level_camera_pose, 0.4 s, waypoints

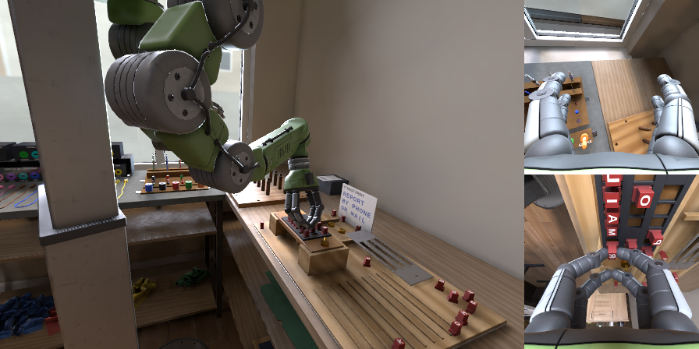R 138 306 608, 15 91 -38, 93 0 38, 8, tips 18 -10 146, 18 13 146, -18 5 146, -18 -7 146. L -272 74 1288, 10 62 78, 96 -26 8, 126, tips 18 74 147, 18 -74 147, -18 -74 147, -18 74 147. Base. Camera 425, 1 27 96, 100 -5 0
R535577402515591462593500538008t500500500i500500500m500500500r500500500 L432518572510562578596474508126t500500500i500500500m500500500r500500500 B500500500

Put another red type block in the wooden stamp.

R535578402515591462593500538000t500505497i500492497m500493497r500507497
